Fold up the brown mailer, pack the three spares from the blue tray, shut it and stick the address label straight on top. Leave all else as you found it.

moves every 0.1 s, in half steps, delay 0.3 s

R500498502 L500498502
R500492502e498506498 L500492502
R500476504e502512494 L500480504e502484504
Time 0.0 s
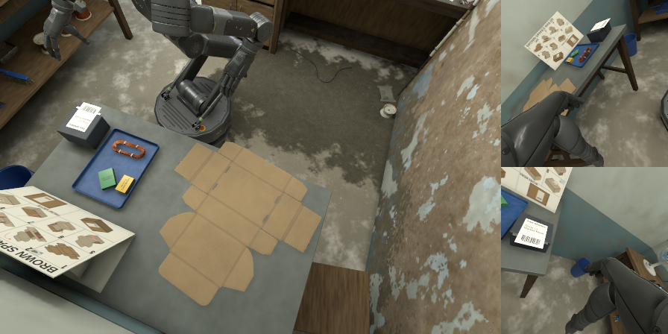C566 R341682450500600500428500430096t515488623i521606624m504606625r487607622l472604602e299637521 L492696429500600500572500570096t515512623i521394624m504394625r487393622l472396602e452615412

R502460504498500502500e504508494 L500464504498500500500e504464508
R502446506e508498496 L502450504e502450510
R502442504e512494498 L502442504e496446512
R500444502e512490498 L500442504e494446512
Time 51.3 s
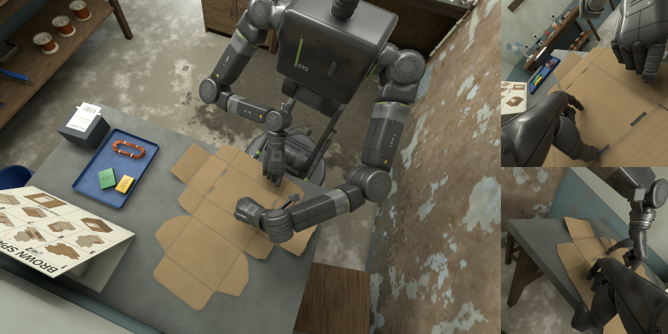C566 R532725344500599489494489401030t517516608i516577608m506544574r490540566l478539560e473701420 L507721308497600499574501432054t512500624i513408625m506454563r490457556l478458551e593677319

R485480488489500502500 L508540502
R484472486485500502500t492508494
R493476493484500501500t499500499
R498476497481500500500t504495502
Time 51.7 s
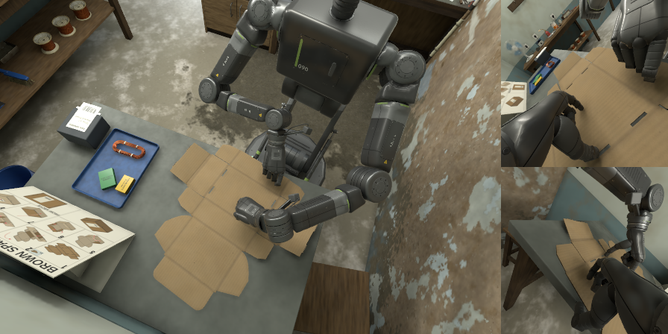C566 R532724344499599484495484401029t517516608i516577608m506544574r490540566l478539560e472701421 L507721308497600499574501432054t512500624i513408625m506454563r490457556l478458551e593677319

R496476498482500502500t505494503
R494476494484500501500
R493478493484500501500
R491478489484500501500
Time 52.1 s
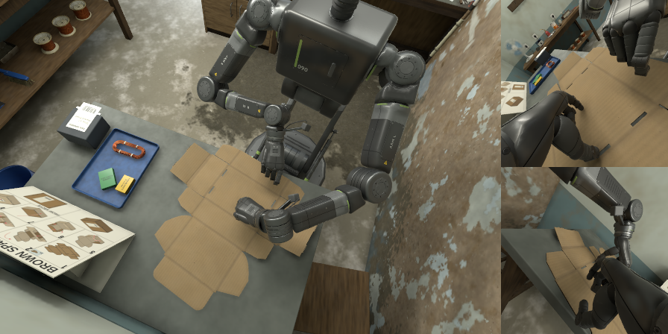C566 R530718342498596472494472404026t514520605i516577608m506544574r490540566l478539560e471701424 L507721307498600499574501432054t513500624i513408625m506454563r490457556l478458551e593677319

R493478488487498501500
R494486490
R496494493497500499500
hold
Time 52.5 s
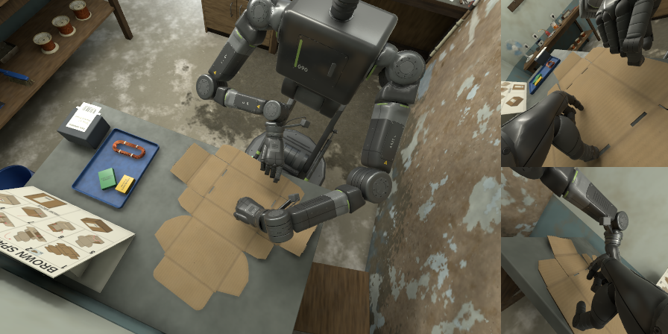C566 R529713340497592461495461408028t516517607i516577608m506544574r490540566l478539560e470701426 L507721308497600499574501432054t512500624i513408625m506454563r490457556l478458551e594677319

R497502499
hold
R486504508e486492511
R467506527e467484537
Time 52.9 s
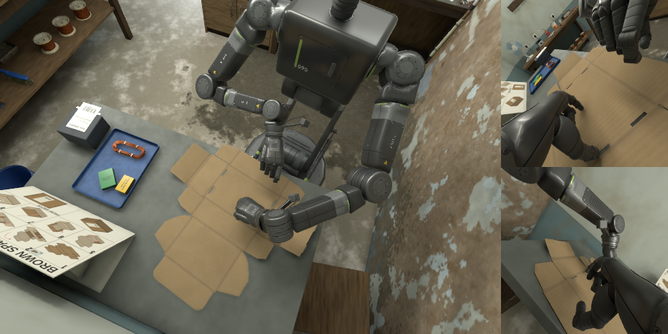C566 R529712340497591459495459409028t516517607i516577608m506544574r490540566l478539560e469700426 L507721308497600499574501432054t512500624i513408625m506454563r490457556l478458551e594677319

R445508548e451476568
R430510562e442466593
R423512569e439452606
R422514572e441440614
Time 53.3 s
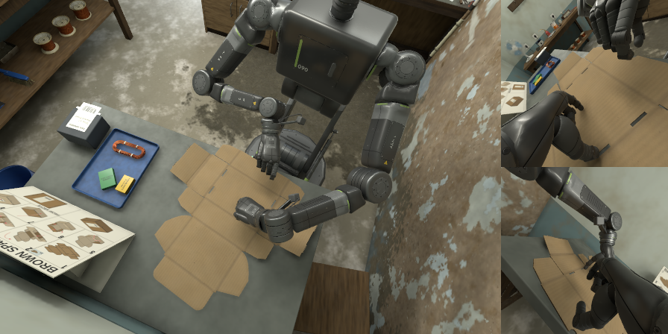C566 R525712344497591459495459409028t516517607i516577608m506544574r490540566l478539560e466699430 L507721308497600499574501432054t512500624i513408625m506454563r490457556l478458551e594677319

R431526564e458440606
R448546549502500499500e477454587
R466556528e493478556
R482556509e504498528
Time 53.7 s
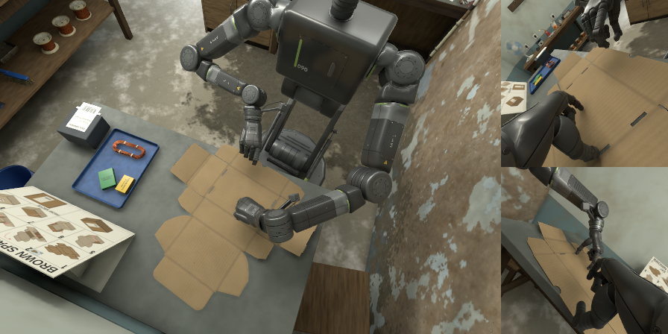C566 R509715359497591459495459409028t516517607i516577608m506544574r490540566l478539560e454690451 L507721308497600499574501432054t512500624i513408625m506454563r490457556l478458551e594677319

R491542494
R493522485 Lt503488501
R492508479
R490500473
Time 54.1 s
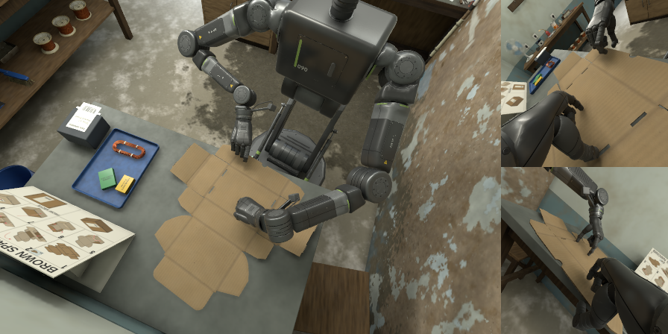C566 R503725364498591459495459409028t516517607i516577608m506544574r490540566l478539560e452684464 L507721308497600499574501432054t512500624i513408625m506454563r490457556l478458551e594677319

R491492475
R493482485
R494470490
R492460486
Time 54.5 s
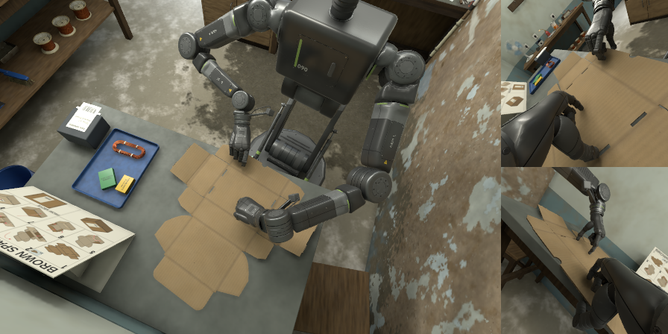C566 R502727360498591459495459409028t516517607i516577608m506544574r490540566l478539560e452685462 L507721308497600499574501432054t512500624i513408625m506454563r490457556l478458551e594677319

R489452479500498500500
R487446468500494500500
R486448455504490500500
R486458443512484500500
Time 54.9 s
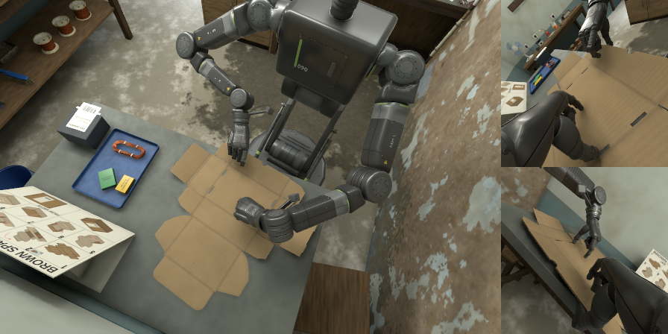C566 R501721358498591459495459409029t517516607i516577608m506544574r490540566l478539560e450683460 L507721308497600499574501432054t512500624i513408625m506454563r490457556l478458551e594677319

R484470437517480501500t498502498e469452427
R481480436520478502500
R481492436520474502500t498502498
R483500435518468503500t498502499
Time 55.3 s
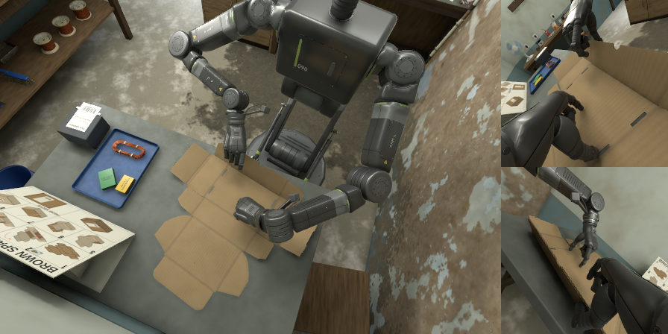C566 R498712350501593464503464407030t517516607i516577608m506544574r490540566l478539560e446678452 L507721308497600499574501432054t512500624i513408625m506454563r490457556l478458551e594677319

R484510440515466502500
R483520447511466503500t498502499 Lt503489501i502508501m500501501
R481526458508472502500
R482526467
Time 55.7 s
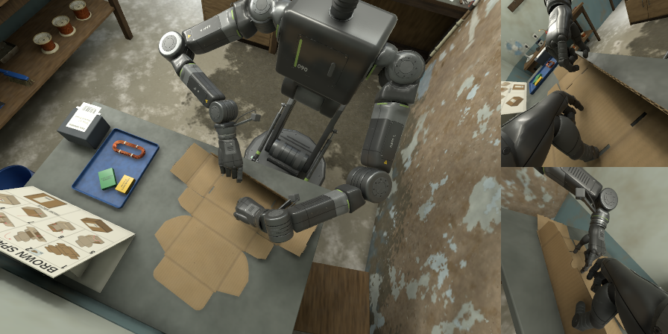C566 R495711339505597477522476405029t517517607i516577608m506544574r490540566l478539560e442668438 L507721308497600499574501432054t512500624i513408625m506454563r490457556l478458551e594677319

R483524473
R485528476t496502499
R486528478t494502499
Rt492502499
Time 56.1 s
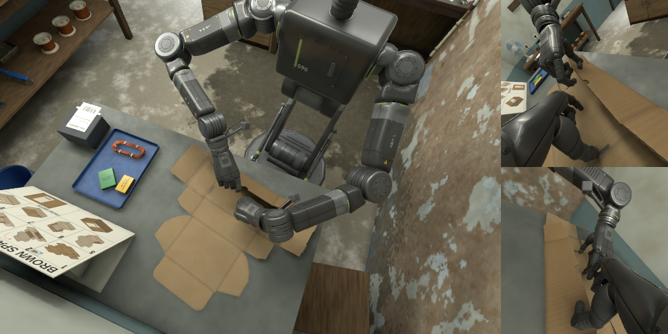C566 R493714333507598483536481409029t519517607i516577608m506544574r490540566l478539560e441663430 L507721308497600499574501432053t512500624i512408625m506455563r490457556l478458551e594677319

L506542501
Rt491503499
R490524485t490503499
R492522486497498499500t489504498 Lt504490501i503506501r500500501l501500501
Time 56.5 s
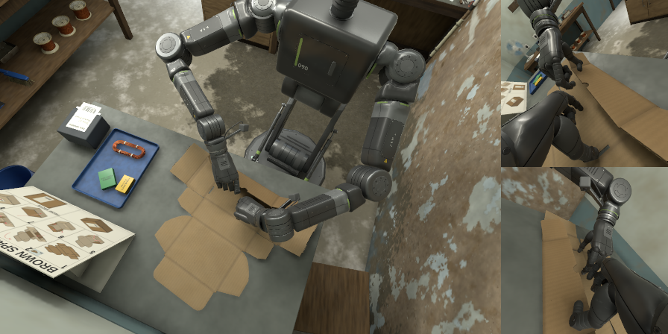C566 R492715332507598483536482408030t521516607i516577608m506544574r490540566l478539560e441663428 L507721308497600499574502433054t511500624i512409625m506455563r490457556l478458551e593677319

R497510495494494499500t488504498 Li503505501m500500501
R504496507489490497500t488504498 L507542500
R508478524478482490500 Lt503491501m500500501r500500501l500501501
R508468540472474485500 Li503504501m500500502
R508472547473472484500t497500500 L511540503t502493501i503503501r500501502l500501502
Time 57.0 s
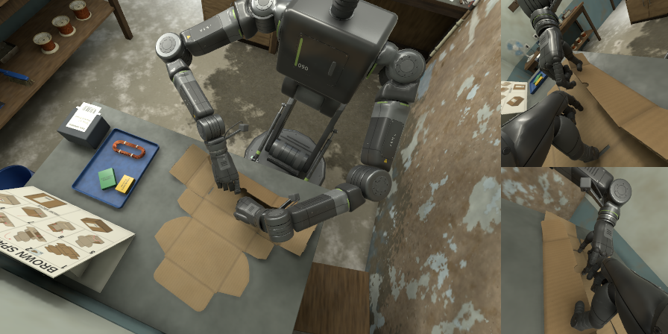C566 R492715332507598483537481409029t517517607i516577608m506544574r490540566l478539560e441663428 L507721308497600499574502433054t512501624i512409625m506455564r490457557l478458552e593677319

R506480543476476484500 Lt502494501m500501503
R505488539480478487500t500499500 L509538504i503502501r500501502l501500502
R508492542483476487500t502498500 Lt502495501m500501503r500501502l501500502
R512496554484472486500t503498501 Lt502494501
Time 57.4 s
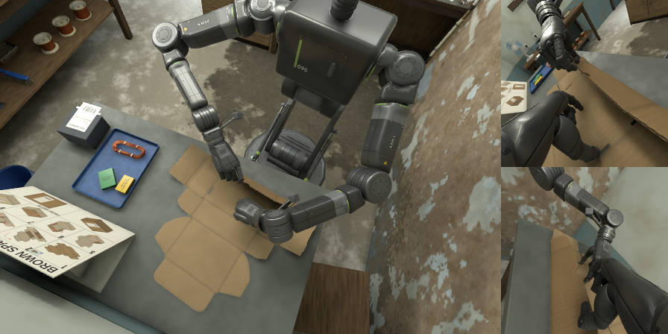C566 R495709338519593469548464420025t508520605i516577608m506544574r490540566l478539560e438659439 L507721307498600499574501433054t513500624i512408625m506455566r490458558l478459553e594677319

R507500564487474487500t504498501 Lt502493501i503504501r500500501
R495504567493478493500t506498501 Lt502491501i503505501m500499499r500499499
R484508562498482497500t504493506i499505506 Lt502490501i503506501m500499498r500499498l500500499
R479514553497482495500t502490512i498511514 Lm500500497l500500498
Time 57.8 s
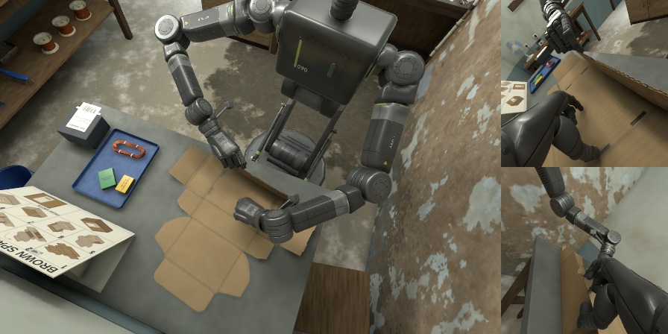C566 R497707348533586461556449435027t510519606i516577608m506544574r490540566l478539560e439663451 L507721307498600499574501433053t513500624i512408625m506457569r490459561l479460555e594677319

R480512536497486495500t500487516i499514516 Lm500500498r500500498
R489506516498492497500t499485512i500515510 Lt502491501i503505501
Rt501488506
hold
